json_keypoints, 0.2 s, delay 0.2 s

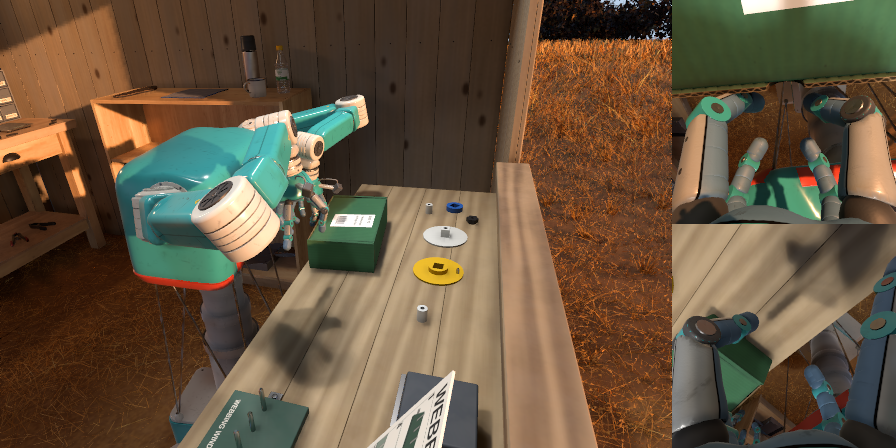R 321 -179 989, 19 -3 -98, -97 14 -20, 60, tips 0 -37 123, 92 0 112, 0 37 123, -94 0 111. L 248 113 873, -9 2 -100, 59 -80 -7, 48, tips 0 31 123, 31 0 124, 0 -31 123, -31 0 123. Base. Camera 540 -960 1401, -17 88 -45, 98 17 -5
{"right": {"points": [297.5, -175.0, 1107.1, 359.7, -184.2, 997.3, 282.0, -173.0, 981.6], "thumb": [0.0, -36.6, 123.0], "index": [92.0, 0.0, 112.2], "middle": [0.0, 36.8, 123.2], "ring": [-93.8, 0.0, 110.8]}, "left": {"points": [259.1, 110.0, 992.1, 268.6, 85.4, 870.2, 228.2, 139.9, 875.0], "thumb": [0.0, 30.7, 123.4], "index": [30.7, 0.0, 123.5], "middle": [0.0, -30.7, 123.1], "ring": [-30.5, 0.0, 122.9]}, "base": [0.0, 0.0, 0.000]}

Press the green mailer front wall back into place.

{"right": {"points": [297.5, -175.0, 1107.1, 359.8, -184.2, 997.3, 281.8, -172.9, 981.5], "thumb": [0.0, -37.1, 122.8], "index": [95.9, 0.0, 108.3], "middle": [0.0, 37.4, 122.4], "ring": [-96.7, 0.0, 107.9]}, "left": {"points": [290.4, 113.5, 990.2, 300.2, 89.0, 868.4, 259.9, 143.3, 873.0], "thumb": [0.0, 31.1, 123.3], "index": [31.4, 0.0, 123.4], "middle": [0.0, -30.6, 123.1], "ring": [-30.9, 0.0, 123.0]}, "base": [0.2, 0.0, 0.000]}
